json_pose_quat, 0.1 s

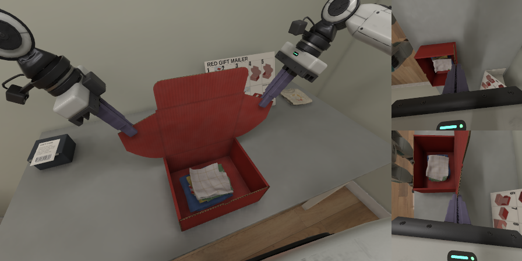R 492 -348 284, 5 42 -91, 99 -12 0, 2. L 477 64 286, 5 -42 -91, 99 10 0, 2. Base. Head -16 46. Camera 148 -22 586, 67 -19 -72, -28 -96 0
{"right": {"position": [0.492, -0.348, 0.284], "rotation": [0.142, -0.729, -0.650, -0.163], "gripper": 0.002}, "left": {"position": [0.477, 0.064, 0.286], "rotation": [0.163, 0.654, 0.725, -0.144], "gripper": 0.002}, "base": [0.000, 0.000, 0.000], "head": [-0.280, 0.801]}

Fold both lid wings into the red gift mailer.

{"right": {"position": [0.484, -0.347, 0.285], "rotation": [0.137, -0.762, -0.610, -0.168], "gripper": 0.000}, "left": {"position": [0.468, 0.062, 0.287], "rotation": [0.171, 0.608, 0.763, -0.133], "gripper": 0.000}}
